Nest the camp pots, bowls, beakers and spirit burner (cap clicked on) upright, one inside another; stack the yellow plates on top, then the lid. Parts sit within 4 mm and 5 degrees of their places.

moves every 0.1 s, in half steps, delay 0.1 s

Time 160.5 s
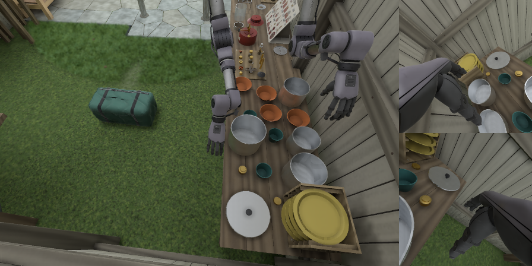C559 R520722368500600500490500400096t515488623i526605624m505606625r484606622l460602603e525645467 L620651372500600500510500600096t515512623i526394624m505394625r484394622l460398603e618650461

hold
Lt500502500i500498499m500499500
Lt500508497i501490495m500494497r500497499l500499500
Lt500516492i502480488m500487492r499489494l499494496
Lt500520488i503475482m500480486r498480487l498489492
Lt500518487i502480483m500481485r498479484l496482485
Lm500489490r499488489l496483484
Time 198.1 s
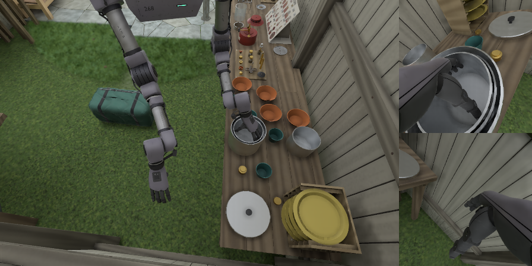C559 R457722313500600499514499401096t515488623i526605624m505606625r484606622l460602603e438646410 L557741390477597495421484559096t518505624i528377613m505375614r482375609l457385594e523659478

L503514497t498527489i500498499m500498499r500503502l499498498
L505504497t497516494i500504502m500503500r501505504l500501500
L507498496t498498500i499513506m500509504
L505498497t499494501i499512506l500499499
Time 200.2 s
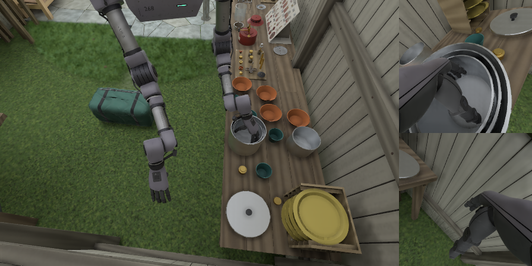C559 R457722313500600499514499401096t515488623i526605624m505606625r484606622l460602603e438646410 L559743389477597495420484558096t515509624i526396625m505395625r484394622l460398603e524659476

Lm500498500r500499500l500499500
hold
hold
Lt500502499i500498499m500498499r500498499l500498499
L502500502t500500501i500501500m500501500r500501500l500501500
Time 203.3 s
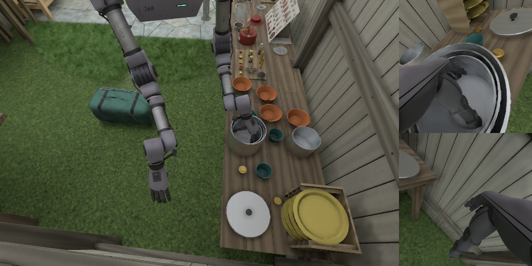C559 R457722313500600499514499401096t515488623i526605624m505606625r484606622l460602603e438646410 L558743389477597495420484558096t515513623i526395625m505393625r484393621l461400604e524659476

L500498500
L500482500
L500458500
L500432500
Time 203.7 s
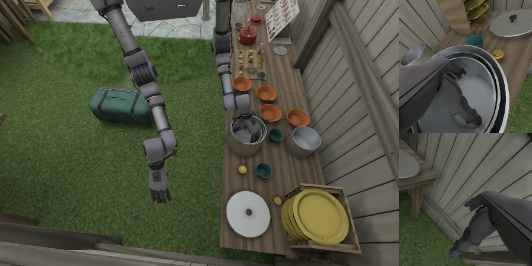C559 R457722313500600499514499401096t515488623i526605624m505606625r484606622l460602603e438646410 L558739389477597495420484558096t515513622i526395625m505393625r484393621l461401605e524659478

L500412500
L508400500
L518404500500496500500t500492502i500501500m500501500l500502501
L548424496500492500500i500505501m500504501r500504501
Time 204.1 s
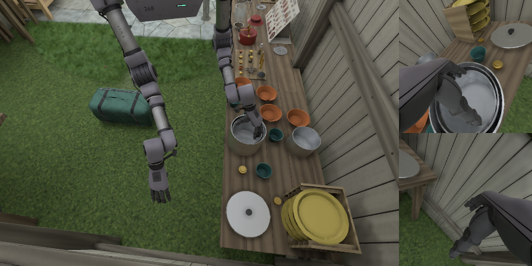C559 R457722313500600499514500401096t515488623i526605624m505606625r484606622l460602603e438646410 L560719389477597494420485558096t515511623i526396625m505393625r484393621l461402605e527658483

L580456491500486500500i500505500r500505501
L603472486500482498500i500501499m500505500
L604480488500480498500m500504500r500505500
L604484488498480500500m500499500
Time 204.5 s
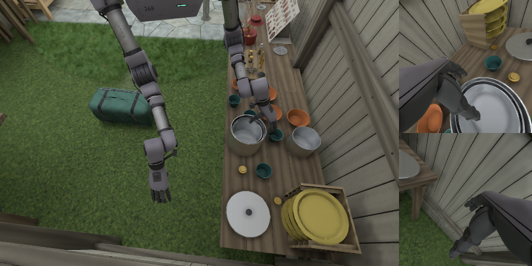C559 R457722313500600499514499401096t515488623i526605624m505606625r484606622l460602603e438646410 L579712386479597491413485548090t515505624i525402625m505399625r484398622l462404606e545655481

L606484490498482498500m500502500
L604484490500482498500r500501500
L602484488500480498500
L606482488498480498500
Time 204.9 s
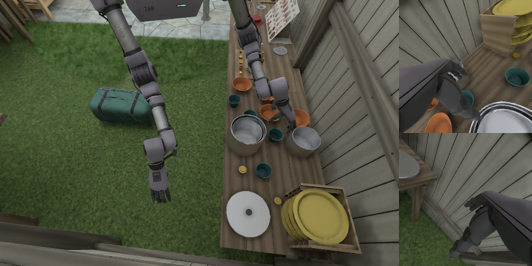C559 R457722313500600499514499401096t515488623i526605624m505606625r484606622l460602603e438646411 L601708384480597488408486535089t515505624i525401625m505401625r485401622l462404606e561649476

L604482490498482498500
L602484490500482498500
L602484488499480496500
L598484487499480496500
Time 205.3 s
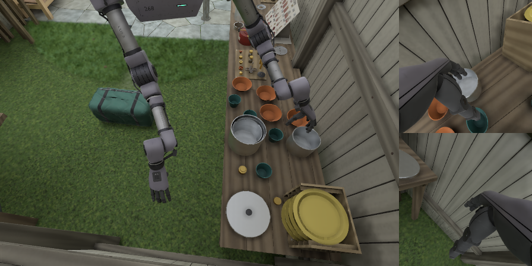C559 R457722313500600499514499401096t515488623i526605624m505606625r484606622l460602603e438646411 L623705381483597484403487522089t515505624i525401625m505401625r485401622l462404606e571643468

L594484490500482498500
L578486492498486498500
L556490494500490498500
L530496498500494498500
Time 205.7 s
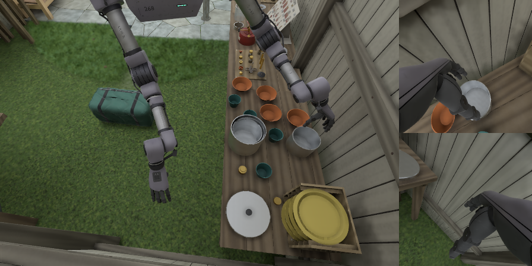C559 R457722313500600499514499401096t515488623i526605624m505606625r484606622l460602603e438646410 L640702380485597482402487512089t515505624i525401625m505401625r485401622l462404606e576639459

hold
hold
hold
L500500500
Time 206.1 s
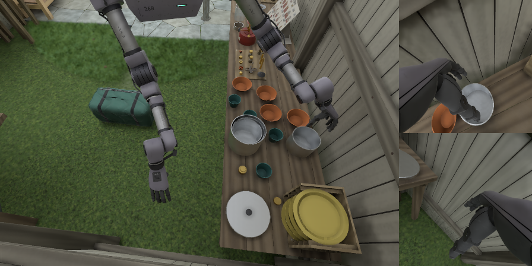C559 R457722313500600499514499401096t515488623i526605624m505606625r484606622l460602603e438646410 L641702379486597481401488511089t515505624i525401625m505401625r485401622l462404606e576639458

R500506500e500506500 L500506500e500506498
R500518500e500518500 L500518500e500518498
R500534500e500532500 L500534500e500534498
R500548500e500542498 L500548500e497544497
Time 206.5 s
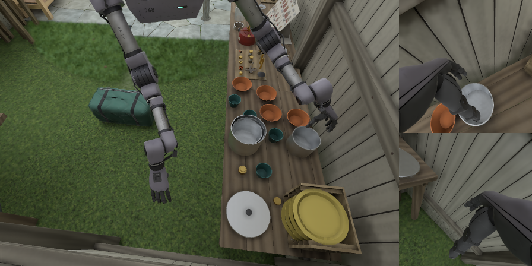C559 R457726312500600499514499401096t515488623i526605624m505606625r484606622l460602603e438649410 L642706379486597481401488511089t515505624i525401625m505401625r485401622l462404606e576643458

R500554500e499542496 L500552500e497546495
R500552500e499542496 L500550500e497546497
R500542500e500542500 L500544502e500542500
R500538500e500542502 L500540502e500540500
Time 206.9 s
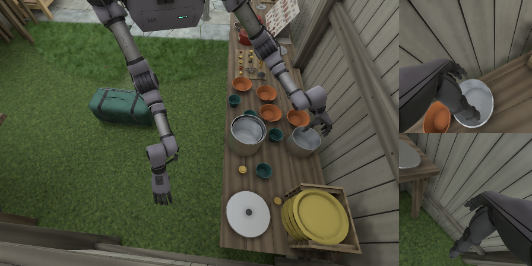C559 R457737312500600499514499401096t515488623i526605624m505606625r484606622l460602603e438658409 L642716379486597481401488511089t515505624i525401625m505401625r485401622l462404606e575652457

R500542500e500542500 L500542500e500542500
R500542500e500542500 L500540500e500542500
R500542500e500544502 L500540500e500542500
R500538500e500544502 L500538500e500542500
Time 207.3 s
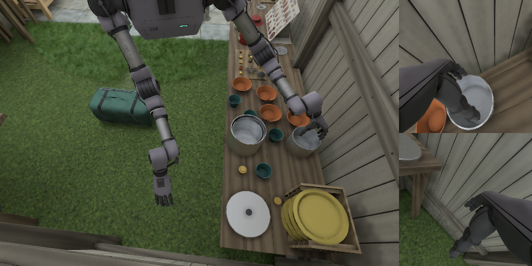C559 R457746312500600499514499401096t515488623i526605624m505606625r484606622l460602603e438667410 L642725380486597481401488511089t515505624i525401625m505401625r485401622l462404606e575661457

R500534502e501546506 L500534500e503540503
R500520500e502534508 L500520500e505528505
hold
hold
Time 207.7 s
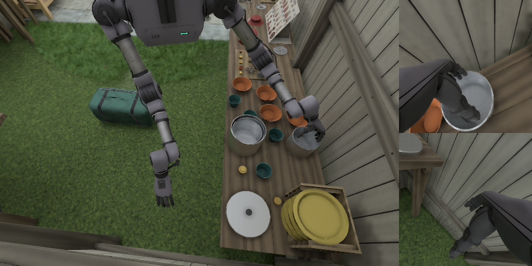C559 R457750313500600499514499401096t515488623i526605624m505606625r484606622l460602603e438674411 L642730380486597481401488511089t515505624i525401625m505401625r485401622l462404606e576667458

hold
hold
hold
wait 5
L500526500
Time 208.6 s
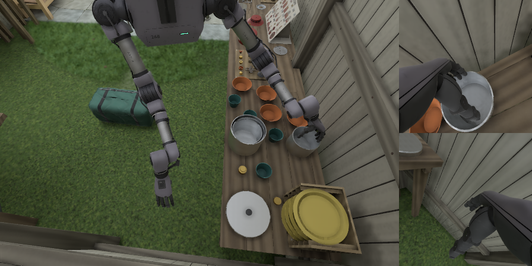C559 R457750313500600499514499401096t515488623i526605624m505606625r484606622l460602603e438674410 L642730379486597481401488511089t515505624i525401625m505401625r485401622l462404606e576667458

L500550500
L496566501
L498566502t500502500i500499500m500499500r500499500l500498499
L500558502t500503500i500497500m500497500r500497500l499497499
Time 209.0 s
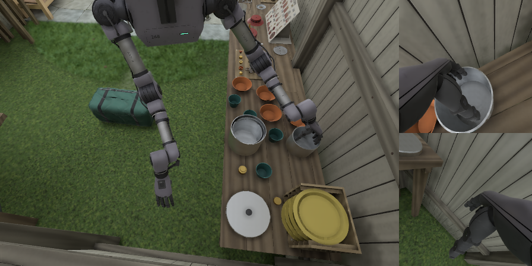C559 R457750312500600499514499401096t515488623i526605624m505606625r484606622l460602603e438674410 L641740380486597481401488511089t515505624i525401625m505401625r485401622l462404606e571669451

L500544500t500501500i500499500m500499500r500499500l500498499
L500526498t500503499i500497500m500496500r500496500l499496498
Lt500505499i501495499m500494500r499494500l499495497
hold
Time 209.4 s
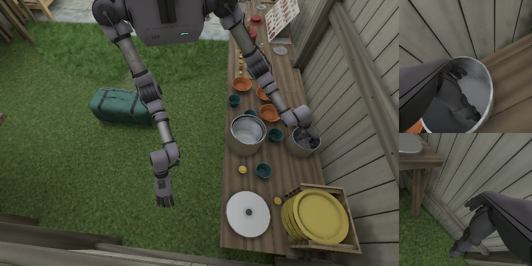C559 R457750312500600499514499401096t515488623i526605624m505606625r484606622l460602603e438673410 L641748380486597481401488511096t515508624i526397625m505397625r484397622l461400604e569670447

Lt500504499m500496499
Lt500505498m500497499
Lt500506498m500497499
Lt501507498m500496499
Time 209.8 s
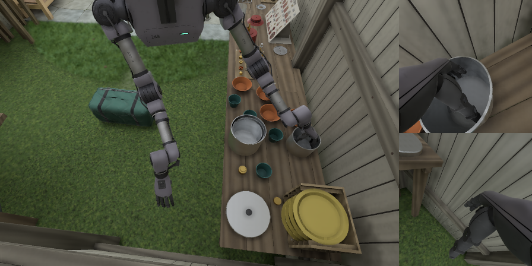C559 R457750313500600499514499401096t515488623i526605624m505606625r484606622l460602603e438673410 L641748380486597481401488511096t515509624i526394624m505395626r484393622l461400604e569670447

Lt501508498
Lt501509497m500496498
Lt500510497m500496498
Lt500511496m500495498
Lm500494498
Lt501512496
Lt501513495m500493498
Lt501514495
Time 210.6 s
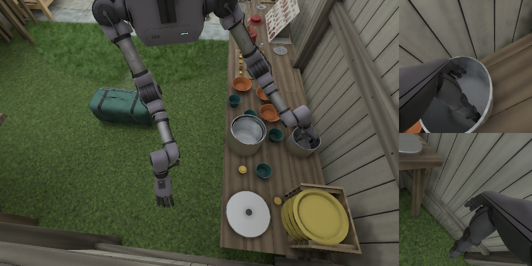C559 R457750313500600499514499401096t515488623i526605624m505606625r484606622l460602603e438673410 L641748380486597481401488511096t515509624i526394624m505395625r484393622l461400604e569670447

hold
Lt501515494m500493497
Lt501517493i500498499m500491496r500499499l499494496
Lt501520491i500497498m500489495r500497498
L498498500t501522489m500487494
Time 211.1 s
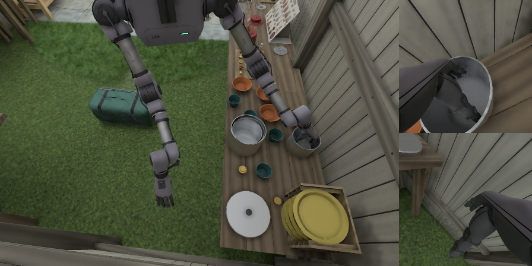C559 R457750313500600499514499401096t515488623i526605624m505606625r484606622l460602603e438673410 L641748380486597481401488511096t515509624i526394624m505395625r484392621l461399604e569670447

Ll499496498
Li501495498m500486494l499496497
Lm500485494l499496497
Lm500485494
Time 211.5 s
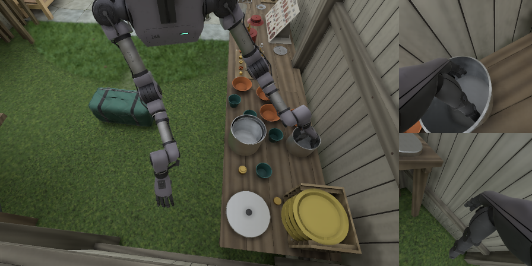C559 R457750313500600499514499401096t515488623i526605624m505606625r484606622l460602603e438673410 L641748380486597481401488511096t514507624i526394624m505394624r484390620l460398603e569670447

Lt503523489i500498498l499495496
Lt504523490m500487495l499495497
Lt504522490m500487495l499496497
Lt505522490i500496498
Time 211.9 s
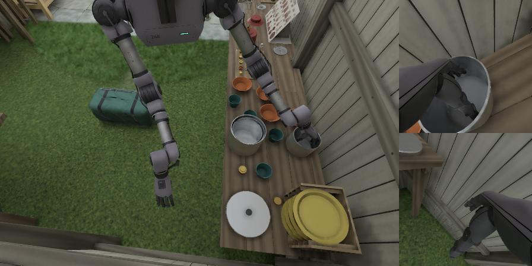C559 R457750313500600499514499401096t515488623i526605624m505606625r484606622l460602603e438673410 L641748380486597481401488511096t514507624i526395624m505390623r484390620l460397602e569670447

Lt505522490l499496497
Lt505522490l499495498
Ll499494497
Lt505521490l499495497
Lt506521491l499494496
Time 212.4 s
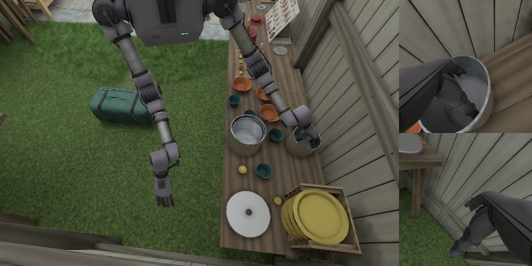C559 R457750313500600499514499401096t515488623i526605624m505606625r484606622l460602603e438673410 L641748380486597481401488511096t515507624i526395624m505390623r484390620l460398602e569670447

Lt506520491m500489495l499494497
Lm500489495
Ll498493496
Lt505520491l498492495
Lm500490496
hold
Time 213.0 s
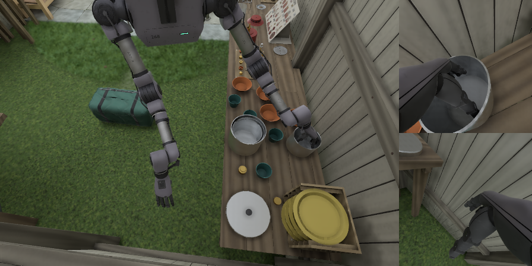C559 R457750313500600499514499401096t515488623i526605624m505606625r484606622l460602603e438673410 L641748380486597481401488511096t517505625i526395624m505388622r484390620l460397603e569670447

Lt504520491m500491497l499493495
Lt500516494i500502500m500500499l499496497
Lt499501500i500510502m500506501l499497498
Lt499485503i499516502m500510501l499497498
Lt499483503i500508500m500507501r500498499l499495496
L498500502t500484500i501498498m500502500
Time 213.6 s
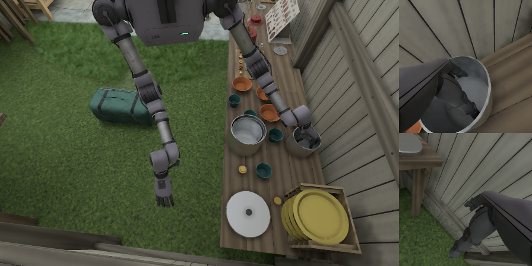C559 R457750312500600499514499401096t515488623i526605624m505606625r484606622l460602603e438673410 L641748380486597481401488511080t516498626i524410628m505397623r483390620l460396602e569670447

L497500503t500515497i501487498m500499502r501507502l501505503
L494500501t500523495i501488498m500496501r501505502l501503502
L494500499t500515497i500495499m500502501r501508502l501504502
L494500499t500507498i500497499m500499500r500501501l500499500
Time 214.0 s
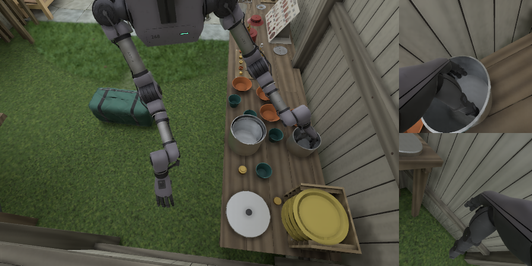C559 R457750313500600499514499401096t515488623i526605624m505606625r484606622l460602603e438673410 L640747380486597481401488511095t515507624i526398625m505395625r484394621l461399604e569670448

L494500501t500508497i501494498m500496499r500497499l499496498
Lt500514494i501491496m500491497r499492497l498493495
Lt500517491i501490495m500490495r499490495l498493495
Lt500522489i501491494m500489494r499491495l497487490
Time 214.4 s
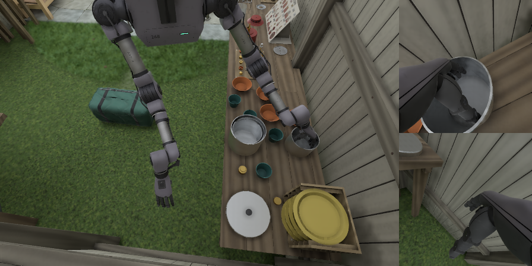C559 R457750312500600499514499401096t515488623i526605624m505606625r484606622l460602603e438673410 L640747380486597481401488511096t515509623i526391622m505394624r484390619l460398603e569671449

Lt501525488m500486493r499494496
L498500500502500500500t502529485i501493496m500483491r499494497l497486489
Lt504534482i501493497m500482491r499495497l497488490
L500500500t505537480i501493497m500482490
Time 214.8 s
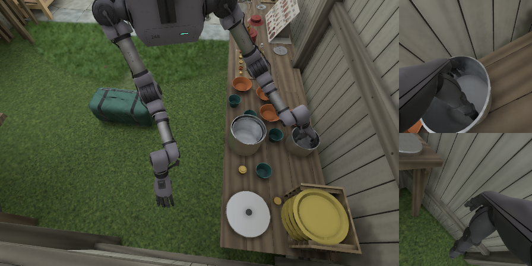C559 R457750313500600499514499401096t515488623i526605624m505606625r484606622l460602603e438673410 L639747380486597481401487511096t512503625i527387619m505389621r483383616l459393600e569671449

Lt506541477i501493496m500482490r500497498l498489490
Lt507543476i501493497
Lt508544476i501493497m500483491
Lt510545476l498489491
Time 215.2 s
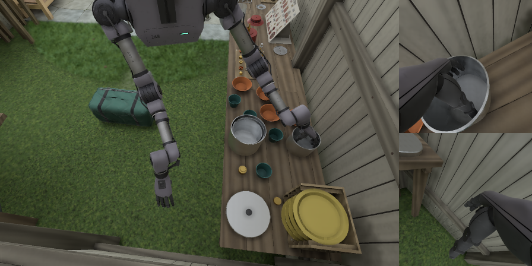C559 R457750313500600499514499401096t515488623i526605624m505606625r484606622l460602603e438673410 L640747380486597481401487511096t512501625i527384618m505385619r483382614l459392598e569671449

L498492500m500483491
L498474500t511545475l497488490
L497446497t511546475m500484491r500499500
L493418495500502498500t512546475
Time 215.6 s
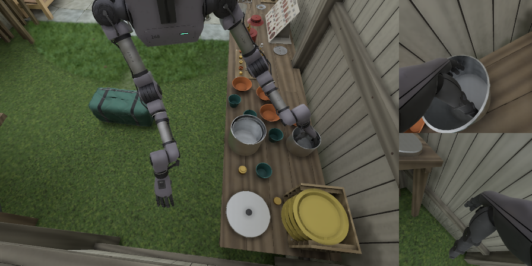C559 R457750313500600499514500401096t515488623i526605624m505606625r484606622l460602603e438674410 L639744380486597482401487511096t514500626i527383617m505383619r483381614l459392598e571670453

L478408490500506500500t512546474l497487489
L457410483500510500500t512546475m500484491r500501500l497487488
L437424475500514500500l497486487
L424440469500518502500l497485486
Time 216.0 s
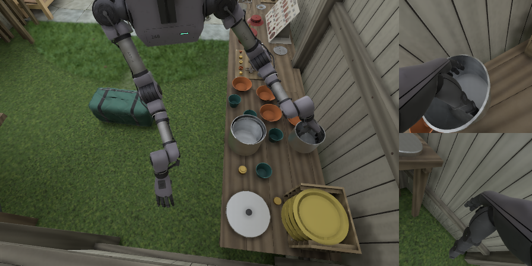C559 R457750313500600499514500401096t515488623i526605624m505606625r484606622l460602603e438673410 L633726377486597482402489516096t516500626i527382617m505383618r483381614l459392600e575668463

L415448467500520502500t510547474i500497498r500501501l496483483
L413454465500520502500m500483491l496482482
L410456464500520502500
L410458464500520500500i500498499m500484491l496482481
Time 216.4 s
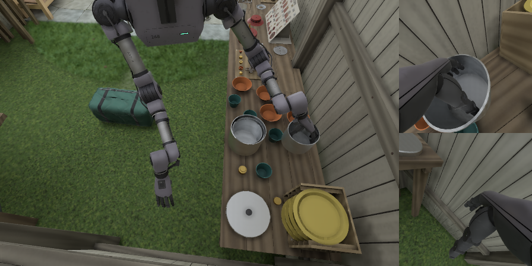C559 R457750313500600499514499401096t515488623i526605624m505606625r484606622l460602603e438673410 L615715371483597485405488529096t516499626i527381616m505382618r483382615l459392599e570671463

L408460462498520500500t510547475
L406464463498520502500i500499499l496481479
L409470464500520502500m500485492
L408474462500522500500t511547475
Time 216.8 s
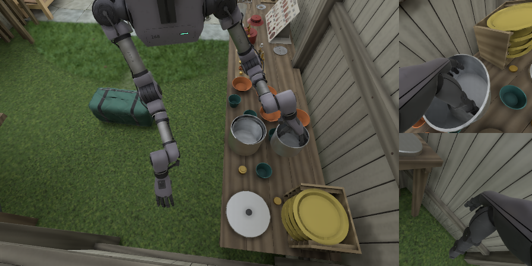C559 R457750313499600499514499401096t515488623i526605624m505606625r484606622l460602603e438673410 L596708363481597487410488542096t516498627i527381616m505381618r483382615l459391599e559678457

L406480463500522500500i500501500l496481478
L409486464500520500500i500501501m500486493
L420490468500518500500i500502501
L437496475500514502500i500502501m500487493
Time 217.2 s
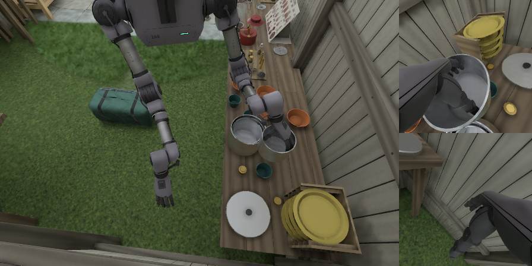C559 R457750313500600499514499401096t515488623i526605624m505606625r484606622l460602603e438673410 L576704356479597490417488555096t516498627i527381616m505381618r483382615l459391599e542683448

L464498485500508502500t510548474i500501501
L484500493500504500500t511547475m500487494
Lm500487494
Lt511547475m500488494
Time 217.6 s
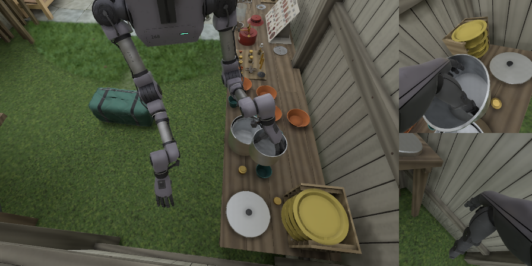C559 R457750313500600499514499401096t515488623i526605624m505606625r484606622l460602603e438673410 L569704353479597491420488559096t516499627i527383617m505381618r483382615l459391599e537684445

Lt511548474m500488494
hold
Lm500489494
Lm500489495 B498500500
L500498500 B489498500
R500500502 Lm500489495 B475495501
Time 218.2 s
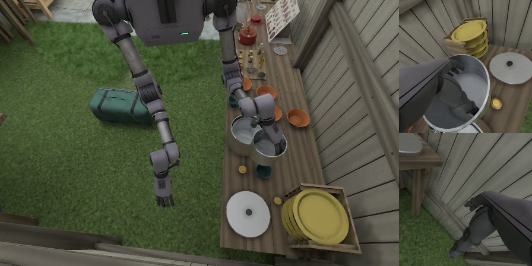C559 R457750313500600499514499401096t515488623i526605624m505606625r484606622l460602603e438673412 L569704354479597491420488559096t516499627i527383617m505381618r483382615l459392599e537684447

B460492502
Lm500490495 B449491502
B444490501
B445490501
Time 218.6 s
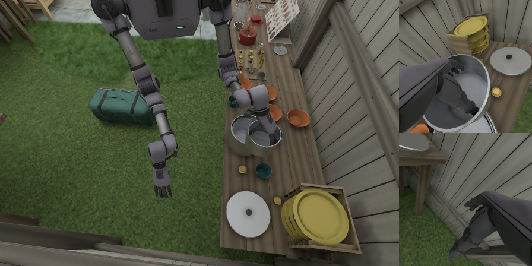C559 R452750330500600500515500401096t515488623i526605624m505606625r484606622l460602603e431674431 L564704371478597491420488559096t516499626i527383617m505381618r483382615l459392599e531684466

B450491502
Lm500490495 B461493502
Lt511547475 B477495501
Lm500491496
